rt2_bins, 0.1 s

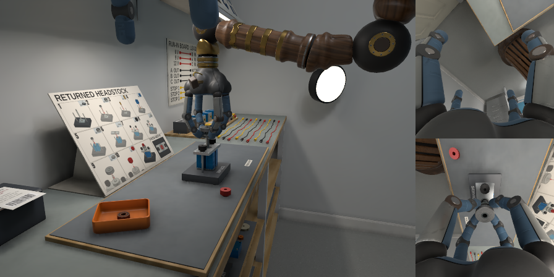R 532 -385 150, 0 1 -100, 57 -82 0, 34, tips 0 -26 179, 27 0 179, 0 28 178, -27 0 178. L 559 205 368, 0 0 -100, 0 -100 0, 195, tips 0 110 179, 110 0 179, 0 -110 179, -110 0 179. Base. Camera 412 435 322, 14 -96 -23, -99 -15 0

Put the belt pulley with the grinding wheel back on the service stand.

0 128 128 128 128 128 128 230 128 128 128 128 128 128 128 128 128 128 128 128 128 128 128 128 128 128 0 128 128 128 128 128 128 128 128 128 128 128 128 128 128 128
